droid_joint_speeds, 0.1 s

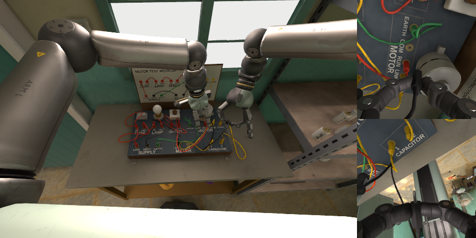R joints 114 31 -127 92 -74 53 -96, 451 -189 201, -53 21 -82, -49 -87 9, 6, tips 0 -13 127, 23 78 145, 0 10 130, -23 84 143. L joints 100 6 -105 88 -65 2 7, 555 -79 155, 17 -17 -97, 96 24 13, 5, tips 0 13 144, 23 -78 145, 0 -10 146, -23 -78 145. Torso joints 765. Base. Head 2 53. Camera 130 1 663, 60 2 -80, 3 -100 0

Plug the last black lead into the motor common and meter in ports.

[0.03, -0.09, 0.01, 0.23, -0.03, 0.23, -0.40, 1.00, 0.000, 0.000, 0.000, 0.000, 0.000, 0.000, 0.000, 0.000, 0.000, 0.000, 0.000, 0.000, -0.27, -0.06, 0.02, -0.34, -0.01, 0.13, 0.32, 1.00, 0.000, 0.000, 0.000, 0.000, 0.000, 0.000, 0.000, 0.000, 0.000, 0.000, 0.000, 0.000, 0.001, 0.000, 0.000, 0.00, 0.00, 0.00]
